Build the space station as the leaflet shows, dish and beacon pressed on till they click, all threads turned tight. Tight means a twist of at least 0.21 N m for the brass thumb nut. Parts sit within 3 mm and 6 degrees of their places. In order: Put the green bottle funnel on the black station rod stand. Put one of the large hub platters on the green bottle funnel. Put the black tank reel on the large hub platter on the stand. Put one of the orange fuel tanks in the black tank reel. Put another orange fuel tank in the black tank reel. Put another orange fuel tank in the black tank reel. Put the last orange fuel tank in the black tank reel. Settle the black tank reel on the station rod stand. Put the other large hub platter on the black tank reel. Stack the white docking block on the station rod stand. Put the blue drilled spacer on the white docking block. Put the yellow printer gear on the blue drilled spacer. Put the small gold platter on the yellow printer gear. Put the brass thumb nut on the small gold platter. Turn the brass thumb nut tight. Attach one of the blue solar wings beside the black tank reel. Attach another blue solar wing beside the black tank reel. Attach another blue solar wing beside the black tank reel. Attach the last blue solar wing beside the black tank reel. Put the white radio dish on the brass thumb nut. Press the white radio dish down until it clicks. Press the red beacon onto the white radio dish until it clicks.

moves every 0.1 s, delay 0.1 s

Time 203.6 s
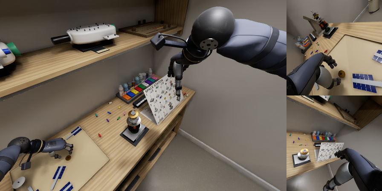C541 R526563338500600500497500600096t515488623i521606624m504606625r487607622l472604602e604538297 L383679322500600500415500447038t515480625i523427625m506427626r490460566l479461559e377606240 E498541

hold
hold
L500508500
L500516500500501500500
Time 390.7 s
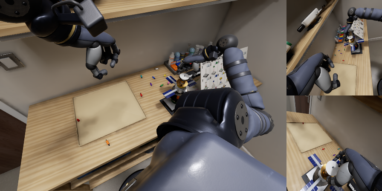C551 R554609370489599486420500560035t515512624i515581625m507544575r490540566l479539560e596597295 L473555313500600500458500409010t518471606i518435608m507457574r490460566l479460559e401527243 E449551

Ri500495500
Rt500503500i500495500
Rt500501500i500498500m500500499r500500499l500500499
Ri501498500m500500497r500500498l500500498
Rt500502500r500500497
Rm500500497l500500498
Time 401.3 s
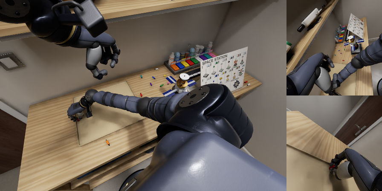C551 R395666334480598495405479475003t515537624i524555626m506555625r490540561l479539556e502614322 L473555313500600500458500409010t518471606i518435608m507457574r490460566l479460559e402528243 E449551

R514476503i499496499m500497499r500501499l500501499
R528478506500501500500l500501499
R540480508500502500500t501507498r500501499l500501499
R547481510499503500500t502508498r500501498
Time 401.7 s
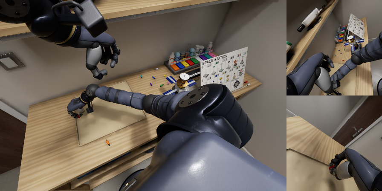C551 R402657336480598496405479475003t515537624i524555626m506555625r490541560l478540555e511614326 L473555313500600500458500409010t518471606i518435608m507457574r490460566l479460559e402528243 E449551

R548481511499503500500i499495498m500497498l501500498
R548481510500502500500r500501498
R548481510500502499500l500500499
R548481510499502499500
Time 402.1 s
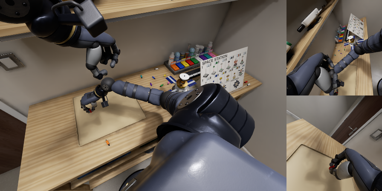C551 R422648340479598497404479479003t515537625i524554626m506555625r490542558l479541553e531613331 L473555313500600500458500409010t518471606i518435608m507457574r490460566l479460559e401528243 E449551

R548481510499502500500
R548481511500503500500
R548481511500503499500
R548481510500502499500
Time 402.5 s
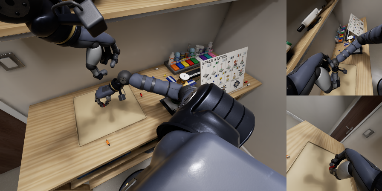C551 R443640345479598497404479483003t515537625i524554626m506555625r490542558l478541553e553606334 L473555313500600500458500409010t518471606i518435608m507457574r490460566l479460559e401528243 E449551

R548481510500502500500
R548482510500503500500e546462496
R547482510e542464492
R546481510499502499500e536478483
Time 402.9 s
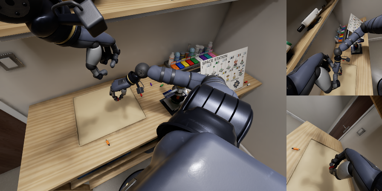C551 R464632349479598498403479487003t515537625i524554626m506555625r490542558l478541553e574590334 L473555313500600500458500409010t518471606i518435608m507457574r490460566l479460559e401528243 E449551

R546481510499502499500e530498472
R547482510500503499500
R549483511500503499500
R550482511500503499500
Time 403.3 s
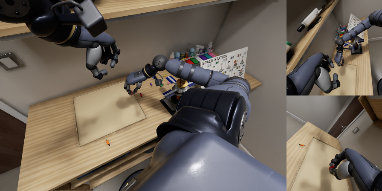C551 R482624353479598498403479490003t515537625i524554626m506555625r490542558l478541553e587587323 L473555313500600500458500409010t518471606i518435608m507457574r490460566l479460559e401528243 E449551

R550482511500503499500
R549482511500503499500
R549483511
R550483511499502499500
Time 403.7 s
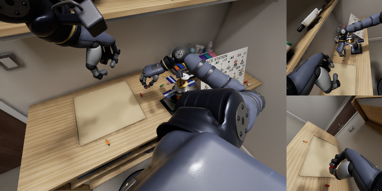C551 R505615358480598500402480494003t515537625i524554626m506555625r490542558l478541553e594590310 L473555313500600500458500409010t518471606i518435608m507457574r490460566l479460559e401528243 E449551

R550483511499503499500
R550484511499503499500e507498487
R549485511499503499500e506496490
R544488510e505496493
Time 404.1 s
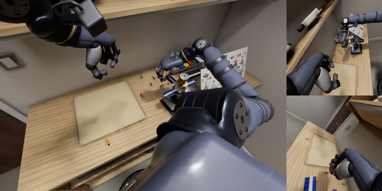C551 R526607363480598501402480498003t515537625i524554626m506555625r490542558l478541553e597590303 L473555313500600500458500409010t518471606i518435608m507457574r490460566l479460559e401528243 E449551

R539491508500502500500t502509497m500498499
R536493508
R535494507499502499500
R530496506
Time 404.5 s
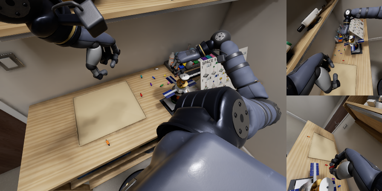C551 R543602367480598502402480500003t515537624i524554626m507555625r490542558l478541553e599589301 L473555313500600500458500409010t518471606i518435608m507457574r490460566l479460559e401528243 E449551

R525498505
R515499503
hold
R500500500
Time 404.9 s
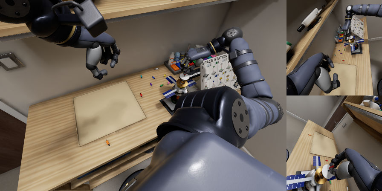C551 R554601369480598501402480502003t515537624i524554626m507555625r490542558l478541553e599588301 L473555313500600500458500409010t518471606i518435608m507457574r490460566l479460559e401528243 E449551

hold
hold
hold
R500500501497500498500
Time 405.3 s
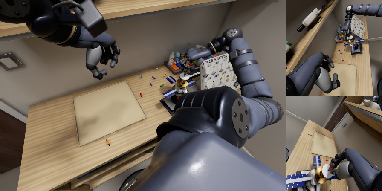C551 R554601369481598501402481502003t515537624i524554626m507555625r490542558l478541553e599588301 L473555313500600500458500409010t518471606i518435608m507457574r490460566l479460559e401528243 E449551

R500501502494501495500
R500504501495501496500
R500507500
R500507500
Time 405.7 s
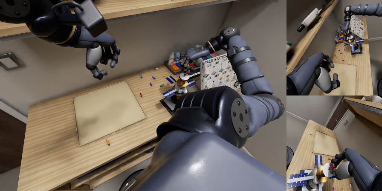C551 R554603369485599495401486503003t515537624i524554626m507555625r490542558l478541553e600586303 L473555313500600500458500409010t518471606i518435608m507457574r490460566l479460559e402528243 E449551

R500506500
R500504499
hold
hold
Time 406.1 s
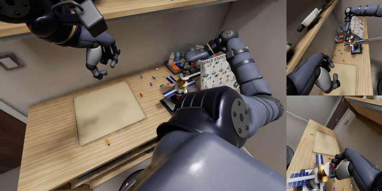C551 R554605369485599495401485503003t515537624i524554626m507555625r490542558l478541553e599587303 L473555313500600500458500409010t518471606i518435608m507457574r490460566l479460559e401528243 E449551

Rt503510497i498494498m499496499
R500501500t504516494i498491497m499493497
R500502500t504521492i497489496m499491496r500501499l501501499
R500504500e502498499
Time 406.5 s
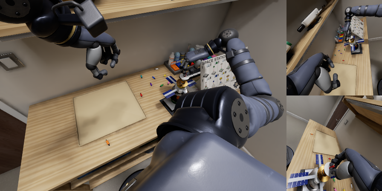C551 R554605369485599495401485503001t516538624i524554626m506554625r490542558l478541553e599587303 L473555313500600500458500409010t518471606i518435608m507457574r490460566l479460559e401528243 E449551

R500506500l500501499
R500508500r499500499
R500508500499500500500
hold
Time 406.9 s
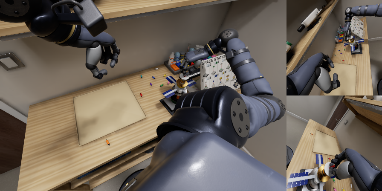C551 R554605370485599496401485503000t516539624i524554626m506554625r490543557l478542551e600586303 L473555313500600500458500409010t518471606i518435608m507457574r490460566l479460559e402527243 E449551

hold
R500511500
R500514500
R500517500t501519493
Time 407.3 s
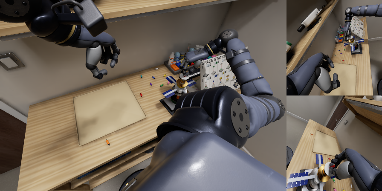C551 R554605370485599496401485503000t516539624i524554626m506554625r489543556l478542551e600586303 L473555313500600500458500409010t518471606i518435608m507457574r490460566l479460559e402527243 E449551

R500519500
hold
R500517501
R500510501
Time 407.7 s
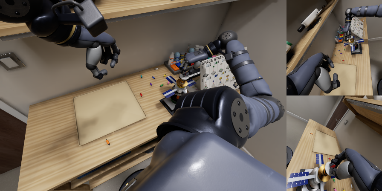C551 R554606370484599496401484503001t516538624i524554626m505555624r489543556l478542551e600587303 L473555313500600500458500409010t518471606i518435608m507457574r490460566l479460559e402528244 E449551

R500505501
R499500501
R499496500
R499496500
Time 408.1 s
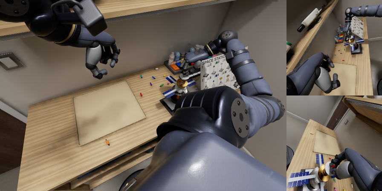C551 R554606369485599495401485503001t516539624i524554626m505555625r489543556l478542551e600586302 L473555313500600500458500409010t518471606i518435608m507457574r490460566l479460559e401527243 E449551

hold
hold
R499496500t500516494i498492496m500493496
R499494500t500513495i498493497m500494497
R499494500t500510497i498495498m500495498
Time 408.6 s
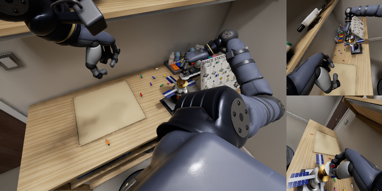C551 R554605369485599494401485503001t516538624i524554626m505555625r489543556l478542551e599586302 L473555313500600500458500409010t518471606i518435608m507457574r490460566l479460559e401527243 E449551

Rt500509497m501496498
Rt499507498i498496499
Rt499506498m500497498
Ri499497499r500500501l501499501
Rt499505498
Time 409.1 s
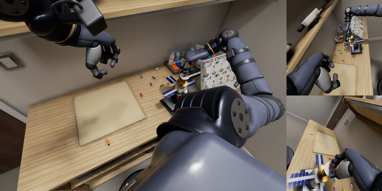C551 R554604369485599495401485503001t516538625i524554626m506555625r489543556l478542551e600586302 L473555313500600500458500409010t518471606i518435608m507457574r490460566l479460559e401527242 E449551

Rt500504499i500498499m500498499
Rt500501500i500499500m500499500l500501500
Rt500499500i500501500m500501500r500500499
Rt500498500i500503500m500503500l500501499
Rt500497500i500504500m500504500
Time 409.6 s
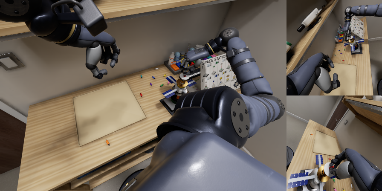C551 R554604369485599495401485503002t516537625i524554626m506555625r490543557l478542552e600586303 L473555313500600500458500409010t518471606i518435608m507457574r490460566l479460559e401527243 E449551

Rt500496500i500505500m500505500
Rt500492500i500510500m500509500r500499504l501498502
Rl500499503
Rt499496500l501498505
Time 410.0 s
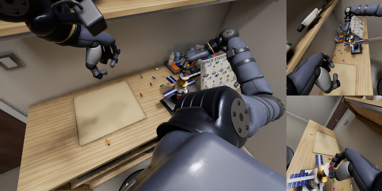C551 R554604369485599495401485503013t516532625i524560626m506561625r490542557l478542552e600586303 L473555313500600500458500409010t518471606i518435608m507457574r490460566l479460559e402527243 E449551

Rr500498504l500499503
R500499500m501500500
R500492500r500498503l500500502
R500484500r500500502
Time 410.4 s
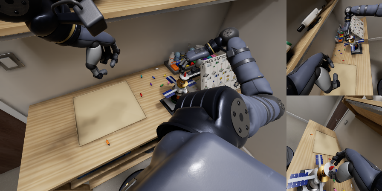C551 R554604369485599495401485503023t515528625i524566626m506566625r490540563l478540556e600586303 L473555313500600500458500409010t518471606i518435608m507457574r490460566l479460559e402527243 E449551

R499482499r500500502
R499485499l501500501
R500491500r500501501l501500501
Rr500501501
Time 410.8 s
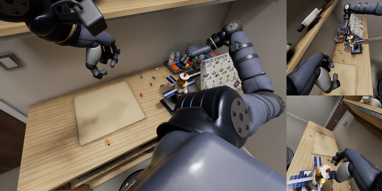C551 R554597369485599495401485503023t515528625i524566626m507566625r490539565l478540558e600584305 L473555313500600500458500409010t518471606i518435608m507457574r490460566l479460559e402527243 E449551

R500500500l500499501
hold
R500498499e502496499
R499489500
R495482500t500497500i500503500m500503500
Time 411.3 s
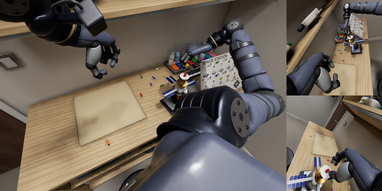C551 R554596369485599495401485503023t515528625i524566626m507566625r490540566l478539559e600583305 L473555313500600500458500409010t518471606i518435608m507457574r490460566l479460559e401527243 E449551

R483486503500503499500t500488500i500511500m500512500
R470494506501505497500t500480500i500519500m500520500
R460503508501506496500t500475500i500525500m500525500e494501512
R454508509501508496500t500473499i500526499m500526500e491504514
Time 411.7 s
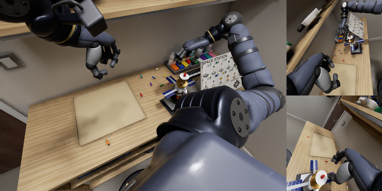C551 R547591371487599496401487507044t515518625i524576626m507577625r490540566l478539559e599581308 L473555313500600500458500409010t518471606i518435608m507457574r490460566l479460559e401527243 E449551

R452510510501508497500t500478498i500521498m500521500
R452510510501508497500
R452511509501508496500
R452511509502508496500
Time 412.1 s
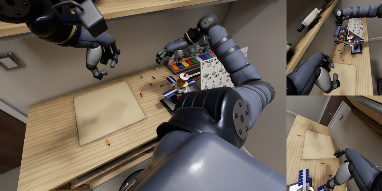C551 R528595375493600498402493518096t515489623i524604624m507605626r490540566l478539559e596580316 L473555313500600500458500409010t518471606i518435608m507457574r490460566l479460559e401528243 E449551

R453510509502508497500
R456509509501507497500
R465508507500506498500e490476522
R476506505501504499500
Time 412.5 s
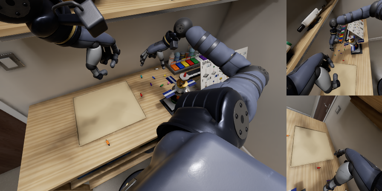C551 R508600379499600499404499529096t515488623i524605624m507606625r490540566l478539559e591572326 L473555313500600500458500409010t518471606i518435608m507457574r490460566l479460559e401528243 E449551

R488503502
R496500500500501500500
hold
hold
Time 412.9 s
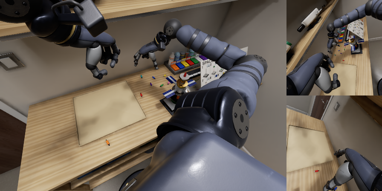C551 R501601380500600500405500532096t515488623i524605624m507606625r490540566l478539559e589567331 L473555313500600500458500409010t518471606i518435608m507457574r490460566l479460559e402527243 E449551

Lt499504500i499496500
Lt498511501i498488500
Lt497517508i498480510
Lt498519515i498479517
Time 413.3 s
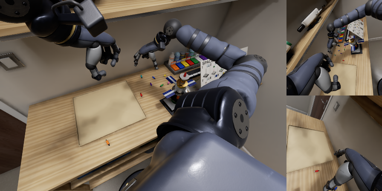C551 R501601380500600500406500533096t515488623i524605624m507606625r490540566l478539559e589567331 L473555313500600500458500409021t517478607i516427608m507457574r490460566l479460559e402527243 E449551

Lt501525516i499478515
Lt502524509i500480505
Lt501516502
Lt499508498
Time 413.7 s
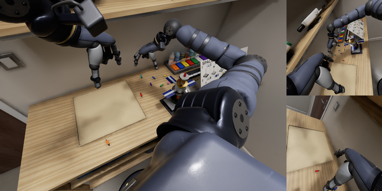C551 R501601380500600500406500533096t515488623i524605624m507606625r490540566l478539559e589567331 L473555313500600500458500409065t517507624i515398625m507457574r490460566l479460559e401527243 E449551

Lt498503499
hold
hold
hold
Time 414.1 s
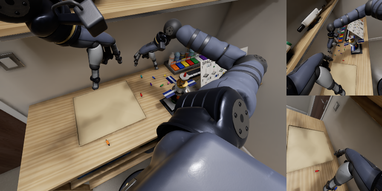C551 R501601380500600500406500533096t515488623i524605624m507606625r490540566l478539559e589567331 L473555313500600500458500409071t515512623i515395624m507457574r490460566l479460559e401527243 E449551

hold
hold
hold
hold
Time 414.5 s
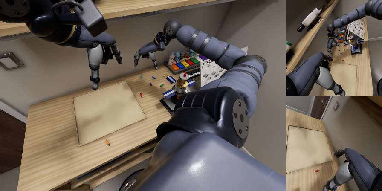C551 R501601380500600500406500533096t515488623i524605624m507606625r490540566l478539559e589567331 L473555313500600500458500409072t515512623i515395624m507457574r490460566l479460559e401527243 E449551

hold
hold
hold
hold
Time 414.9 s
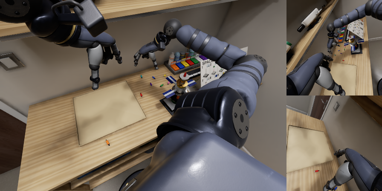C551 R501601380500600500406500533096t515488623i524605624m507606625r490540566l478539559e589567331 L473555313500600500458500409072t515512623i515395624m507457574r490460566l479460559e401527243 E449551

done
